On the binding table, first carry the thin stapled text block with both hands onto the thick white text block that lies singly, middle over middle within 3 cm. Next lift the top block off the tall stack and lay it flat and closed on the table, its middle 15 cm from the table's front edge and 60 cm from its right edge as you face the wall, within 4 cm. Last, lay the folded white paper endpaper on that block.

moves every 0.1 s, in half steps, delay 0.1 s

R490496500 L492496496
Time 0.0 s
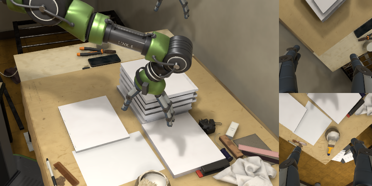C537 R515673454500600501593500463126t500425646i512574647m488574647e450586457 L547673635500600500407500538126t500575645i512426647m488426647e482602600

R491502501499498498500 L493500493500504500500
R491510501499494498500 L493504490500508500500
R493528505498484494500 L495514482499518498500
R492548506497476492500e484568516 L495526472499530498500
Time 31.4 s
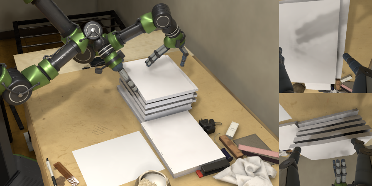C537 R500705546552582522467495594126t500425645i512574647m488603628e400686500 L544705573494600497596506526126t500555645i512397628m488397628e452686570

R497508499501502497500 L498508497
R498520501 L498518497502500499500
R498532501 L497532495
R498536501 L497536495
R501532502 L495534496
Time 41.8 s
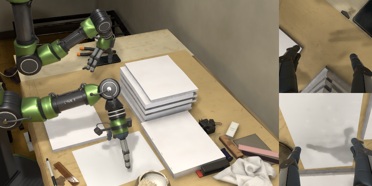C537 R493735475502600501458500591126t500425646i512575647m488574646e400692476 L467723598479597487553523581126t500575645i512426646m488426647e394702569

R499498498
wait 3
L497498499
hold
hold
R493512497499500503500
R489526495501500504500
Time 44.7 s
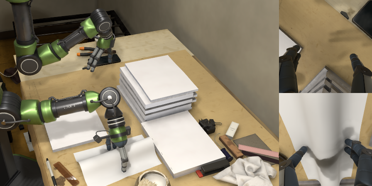C537 R492743474500600500457500590098t500443645i512557646m488557646e399693475 L467723598479597487553522582126t500575645i512426646m488426647e394702569

Rt500512501i500491502m500491502
Ri500491501m500491501
R498504497t500507500i500491501m500492501
Ri500493500m500494500
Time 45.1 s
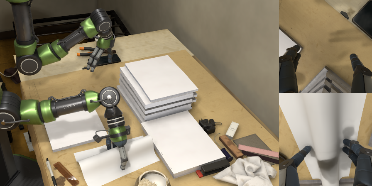C537 R491743474500600500457500590083t500453646i512553647m488552647e399693475 L467723598479597487553522582126t500575645i512426646m488426647e394702569

hold
Ri500495500m500496500
R497500499500500500500t500505500i500493500m500493500
R497502499t500508499i500490500m500491500
R496502498497500499500t500508499i500490500m500491500
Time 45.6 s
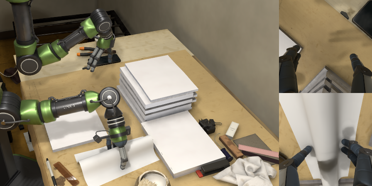C537 R492743474500600500457500590078t500455646i512550646m488549646e399693475 L467723598479597487553522582126t500575645i512426646m488426647e394702569

R496500498t500509499i500490500m500491500
R496496498t500508500i500490500m500491500
R496494498t500508500i500490500m500492500
R496488498t500507499i500491499m500493499
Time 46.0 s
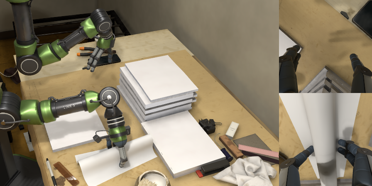C537 R491743474500600500457500590057t500464645i512539646m488538646e399693475 L467723598479597487553522582126t500575645i512426646m488426647e395702569

R494480499m500495500
R493472500t500503500i500496500m500496500
R491462501500498500500
R490450507500496500500
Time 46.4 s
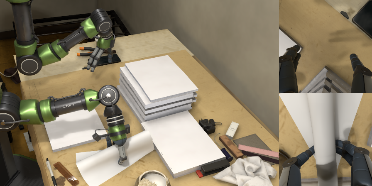C537 R491741474500600499457501590044t500471644i512531646m488531646e398693475 L467723598479597487553522582126t500575645i512426646m488426647e395702569

R484434516500492500500
R476424526500486500500i500499500
R469420533500480500500
R462430540501472502500
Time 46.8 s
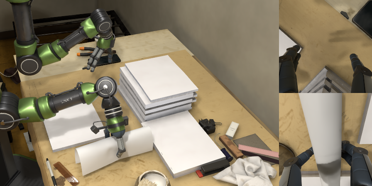C537 R489732476500600499454501589042t500471645i512530646m488530646e398693476 L467723598479597487553522582126t500575645i512426646m488426647e394702569

R455450548501464502500t500499500
R448472552501456502500
R444486556500452500500
R442494557500448500500
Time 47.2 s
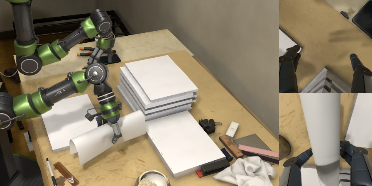C537 R483723483500600499439500579042t500471645i512530646m488530646e393695477 L467723598479597487553522582126t500575645i512426646m488426647e394702569

R440496558502448499500
R440496558501448502500
R440496558503448501500
R442496557500446500500
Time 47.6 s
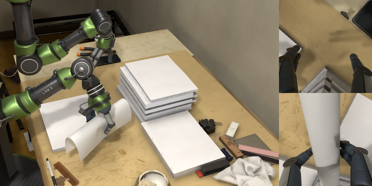C537 R474722492500600499420501560043t500470645i512530646m488530646e384698477 L467723598479597487553522582126t500575645i512426646m488426647e394702569

R442496557500446500500
R442496557500446500500
R442496557503448501500
R440500558503448501500
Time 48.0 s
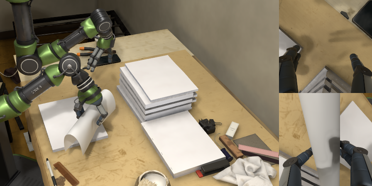C537 R465722501500600499406501534043t500470645i512530646m488530646e376700476 L467723598479597487553522582126t500575645i512426646m488426647e395702569

R439502559501448502500
R437506560500448500500
R436510563500446500500
R436514563500446500500
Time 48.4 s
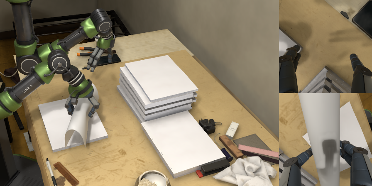C537 R456722510500600499400500507043t500470645i512530646m488530646e369702474 L467723598479597487553522582126t500575645i512426646m488426647e395702569

R436516563501446502500
R442520557503450501500
R452522547503456501500
R465524534502464499500
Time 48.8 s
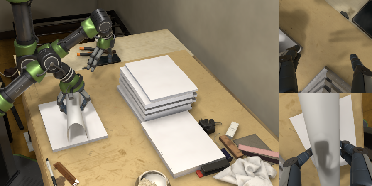C537 R447724520500600499402500478043t500470645i512530646m488530646e363702472 L467723598479597487553522582126t500575645i512426646m488426647e395702569

R479522519500474500500
R488516508
R494510502501492502500
hold
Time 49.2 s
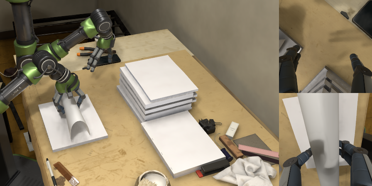C537 R442728524500600500407500462043t500470645i512530646m488530646e360702470 L467723598479597487553522582126t500575645i512426646m488426647e395702569

hold
hold
hold
R499502498t500497502i500503501m500503501
R499504498t500482505i500518504m500518504
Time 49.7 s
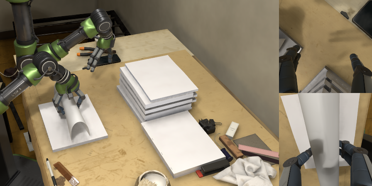C537 R442729524500600500408500461043t500470645i512530646m488530646e360703470 L467723598479597487553522582126t500575645i512426646m488426647e395702569

R499506498t500463503i500531503m500531503
R497508499t500461499i500534500m500534500
Ri500526497m500526497
Rt500486496i500517496m500517496
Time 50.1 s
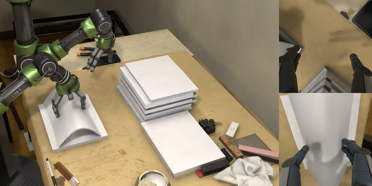C537 R442729524500600500408500461101t500439649i512557650m488557650e360703470 L467723598479597487553522582126t500575645i512426646m488426647e395702569

Ri500509498m500509498
hold
hold
hold
R503490491500506500500
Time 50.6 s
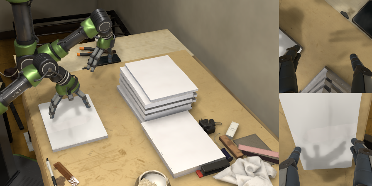C537 R442730524500600500408500461126t500425645i512574647m488574647e360703469 L467723598479597487553522582126t500575645i512426646m488426647e395702569

R508480480500510500500
R516460460499522498500
R525444441499530498500
R535434420499538498500
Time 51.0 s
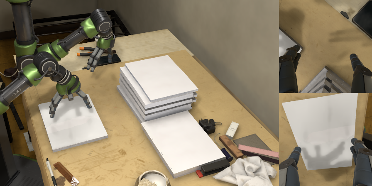C537 R444727520500600500406500467126t500425645i512574647m488574647e360703470 L467723598479597487553522582126t500575645i512426646m488426647e395702569

R543434403500542500500
R549442391500542500500
R552450382500540500500
R555458378500540500500
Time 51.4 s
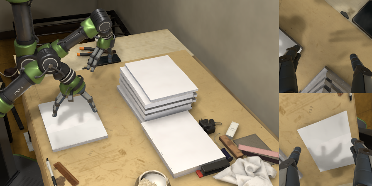C537 R450718508500600500401500485126t500425645i512574647m488574647e364702471 L467723598479597487553522582126t500575645i512426646m488426647e395702569

R555460378499538498500
R552464382497536499500
R548466390497534499500
R538474411497528499500
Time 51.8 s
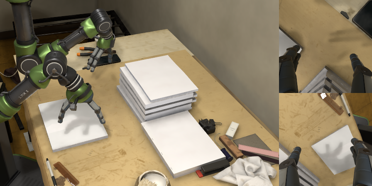C537 R460711487500600500400500508126t500425645i512574647m488574647e371702471 L467723598479597487553522582126t500575645i512426646m488426647e395702569

R528480435499520498500
R516488463
hold
R500496493500502500500
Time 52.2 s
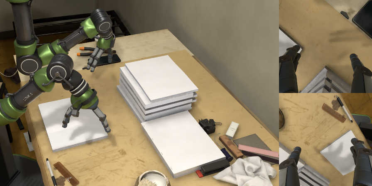C537 R465708477500600500402500519126t500425645i512574647m488574647e376701471 L467723598479597487553522582126t500575645i512426646m488426647e395702569

hold
hold
hold
hold
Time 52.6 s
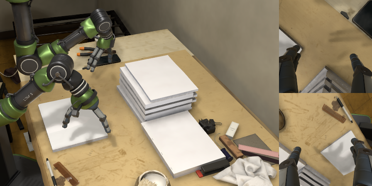C537 R465708477500600500402500520126t500425645i512574647m488574647e377701471 L467723598479597487553522582126t500575645i512426646m488426647e394702569

hold
hold
R498500501
hold
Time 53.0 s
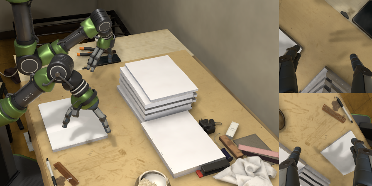C537 R465708477500600500402500520126t500425645i512574647m488574647e377701471 L467723598479597487553522582126t500575645i512426646m488426647e395702569

hold
hold
hold
hold
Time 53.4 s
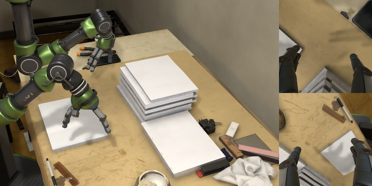C537 R465708477500600500402500520126t500425645i512574647m488574647e377701471 L467723598479597487553522582126t500575645i512426646m488426647e395702569

done
